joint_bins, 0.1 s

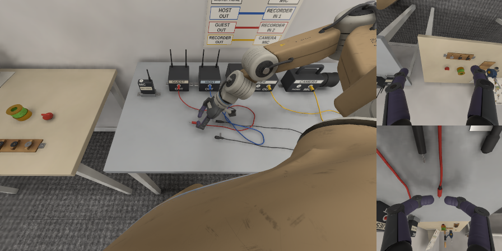R joints 92 61 -116 126 -39 -19 4, 360 -240 27, 31 36 -88, -76 65 0, 18, tips 0 -18 130, 0 17 130. L joints 96 80 -74 116 -80 2 17, 410 421 199, 47 -17 -87, 35 94 0, 126, tips 0 75 146, 0 -74 147. Torso joints 520. Base. Head -29 57. Camera 80 -34 525, 47 -27 -84, -49 -87 0

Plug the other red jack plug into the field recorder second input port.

124 125 128 124 131 126 126 34 128 130 128 128 126 128 128 128 128 128 128 128 128 255 128 128 128 128 128 128 128 128 128 128 128 128
